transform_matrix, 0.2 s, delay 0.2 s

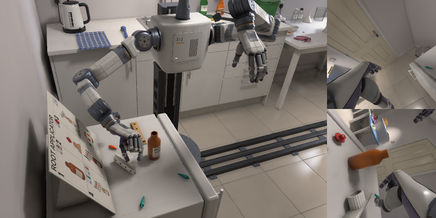R 613 -423 923, 63 -6 -77, 46 84 30, 17, tips 15 24 124, 16 69 126, 6 43 75, -10 40 66, -21 40 60. L 625 -17 1226, 0 0 -100, -100 0 0, 96, tips 15 12 123, 21 -106 124, 4 -106 125, -13 -107 122, -28 -104 102. Base. Camera 1301 -581 1638, -76 30 -57, 35 94 3
right matrix: -0.626 0.457 0.632 0.613 0.545 0.836 -0.064 -0.423 -0.557 0.305 -0.772 0.923; gripper: 0.017; thumb: 0.015 0.024 0.124; index: 0.016 0.069 0.126; middle: 0.006 0.043 0.075; ring: -0.010 0.040 0.066; little: -0.021 0.040 0.060
left matrix: 0.001 -1.000 0.000 0.625 -1.000 -0.001 0.001 -0.017 -0.001 0.000 -1.000 1.226; gripper: 0.096; thumb: 0.015 0.012 0.123; index: 0.021 -0.106 0.124; middle: 0.004 -0.106 0.125; ring: -0.013 -0.107 0.122; little: -0.028 -0.104 0.102
base: 0.000 0.000 0.000

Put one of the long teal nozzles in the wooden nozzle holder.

right matrix: -0.677 0.468 0.568 0.703 0.412 0.881 -0.235 -0.427 -0.610 0.075 -0.789 0.893; gripper: 0.016; thumb: 0.015 0.025 0.125; index: 0.015 0.069 0.126; ring: -0.010 0.040 0.065
left matrix: 0.001 -1.000 0.000 0.625 -1.000 -0.001 -0.001 -0.017 0.001 0.000 -1.000 1.226
